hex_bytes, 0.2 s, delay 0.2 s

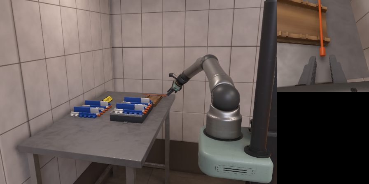R 224 454 1770, -51 70 50, 27 -42 87, 24. Base. Camera 507, -1 24 97, 100 2 0

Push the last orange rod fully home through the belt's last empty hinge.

8038068617EB8017ECC8D800800800
